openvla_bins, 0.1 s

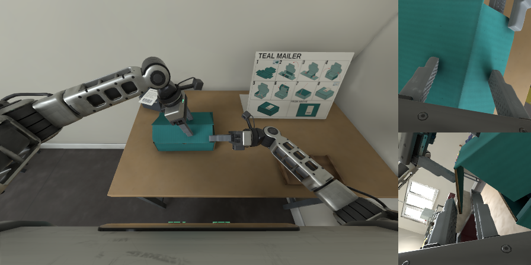R 47 20 479, -100 2 -2, -2 -2 100, 22. L -35 -28 481, 34 56 75, 2 79 -61, 66. Base. Head 0 55. Camera 534, 0 -57 -82

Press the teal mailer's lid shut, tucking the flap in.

136 125 131 139 131 123 0 128 128 128 128 128 128 154 128 128 128 128 128
